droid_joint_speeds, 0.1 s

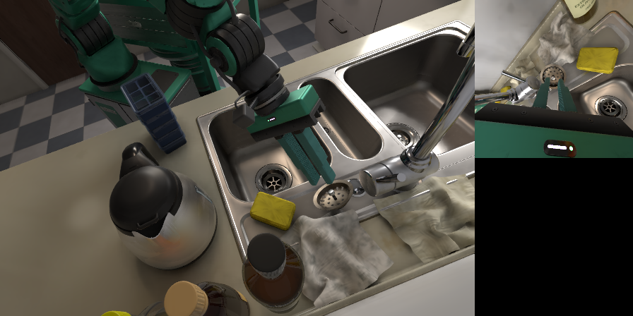R joints -75 37 3 91 5 14 73, 466 737 882, 19 60 -78, 7 -80 -60, 22. Camera 711 769 1321, -43 -37 -82, -44 88 -17

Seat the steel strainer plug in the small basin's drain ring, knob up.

[0.01, 0.17, 0.00, -0.16, 0.00, -0.01, -0.02, 0.83]
